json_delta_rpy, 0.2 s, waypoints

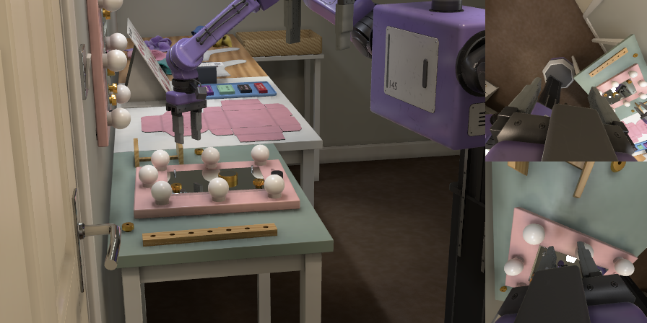R 469 -502 106, 1 1 -100, -93 -35 -1, 43. L 420 180 453, 0 0 -100, 46 -89 0, 94. Base. Camera 967 1364 662, -31 -90 -31, -94 33 -2

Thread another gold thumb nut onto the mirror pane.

{"right": {"position": {"x": -28.2, "y": -60.1, "z": -0.2}, "rotation": {"roll": -0.4, "pitch": 0.6, "yaw": 13.0}}, "left": {"position": {"x": -0.1, "y": 0.1, "z": 0.0}}}
